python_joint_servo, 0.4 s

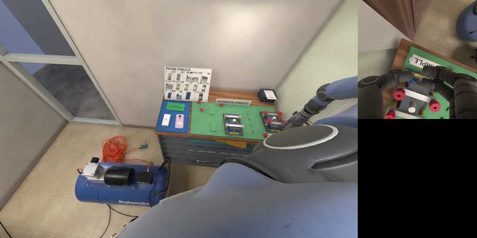R joints 33 107 -90 91 -34 13 6, 213 -959 84, 0 1 -100, 26 97 1, 19, tips 0 -21 158, 15 20 160, -15 20 160. Torso joints 931. Base. Head -28 52. Camera 117 -47 880, 54 -28 -79, -47 -88 -1
arm.servo_j([0.576, 1.864, -1.578, 1.593, -0.585, 0.227, 0.108])
arm.gripper.move(0.019)
arm.move_thumb(0.000, -0.021, 0.158)
arm.move_index(0.015, 0.020, 0.160)
arm.move_middle(-0.015, 0.020, 0.160)
torso.move(0.931)
base.move(0.000, 0.000, 0.000)
head.move(-0.488, 0.907)

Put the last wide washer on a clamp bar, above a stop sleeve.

arm.servo_j([0.528, 1.824, -1.625, 1.535, -0.492, 0.241, -0.076])
head.move(-0.487, 0.907)
